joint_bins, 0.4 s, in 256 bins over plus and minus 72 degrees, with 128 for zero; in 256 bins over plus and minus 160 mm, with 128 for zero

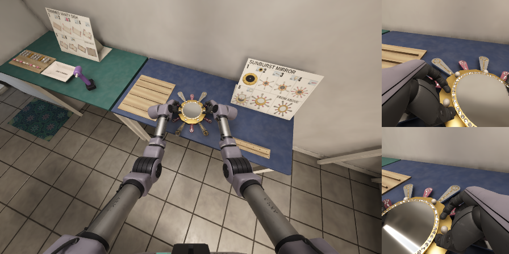R joints 37 -7 49 24 -46 14, 688 -91 29, 3 61 -79, 99 -14 -7, 16, tips 15 26 124, 22 69 126, 5 43 73, -11 40 65, -27 38 58. L joints 37 -9 48 20 -45 15, 689 75 31, 3 -59 -81, -99 -14 7, 15, tips 14 -26 124, 22 -68 125, 5 -43 70, -11 -40 63, -27 -38 56. Torso joints 634. Base. Head 0 66. Camera 220 0 786, 41 0 -91, 0 -100 0

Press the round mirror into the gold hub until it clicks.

125 129 143 126 117 133 59 128 127 128 128 128 128 128 128 128 128 128 128 128 128 128 125 129 143 126 116 132 59 128 129 128 128 127 128 128 128 129 128 128 128 128 128 129 128 128 128 128 128 128
